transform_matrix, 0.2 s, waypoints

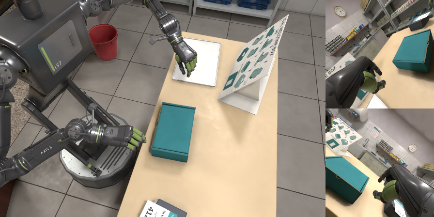R 482 -104 962, 53 26 -81, 71 38 59, 16, tips 15 24 124, 15 68 125, 7 43 74, -10 40 66, -21 39 60. L 476 288 952, 29 -13 -95, -87 38 -31, 7, tips 15 -30 124, 15 -62 125, 6 -43 73, -10 -40 65, -22 -39 59. Base. Camera 748 -392 1759, -28 48 -83, 86 50 0
right matrix: -0.454 0.715 0.531 0.482 0.891 0.375 0.257 -0.104 -0.016 0.590 -0.807 0.962; gripper: 0.016; thumb: 0.015 0.024 0.124; index: 0.015 0.068 0.125; middle: 0.007 0.043 0.074; ring: -0.010 0.040 0.066; little: -0.021 0.039 0.060
left matrix: -0.398 -0.872 0.285 0.476 -0.917 0.378 -0.127 0.288 0.003 -0.312 -0.950 0.952; gripper: 0.007; thumb: 0.015 -0.030 0.124; index: 0.015 -0.062 0.125; middle: 0.006 -0.043 0.073; ring: -0.010 -0.040 0.065; little: -0.022 -0.039 0.059
base: 0.000 0.000 0.000

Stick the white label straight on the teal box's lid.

right matrix: -0.342 0.703 0.624 0.486 0.940 0.255 0.228 -0.149 0.002 0.664 -0.748 0.955; thumb: 0.015 0.025 0.124; index: 0.015 0.068 0.126
left matrix: -0.430 -0.859 0.279 0.474 -0.903 0.408 -0.137 0.279 0.004 -0.311 -0.950 0.953; thumb: 0.015 -0.028 0.125; index: 0.015 -0.065 0.126; middle: 0.006 -0.043 0.074; ring: -0.010 -0.040 0.066; little: -0.022 -0.039 0.060
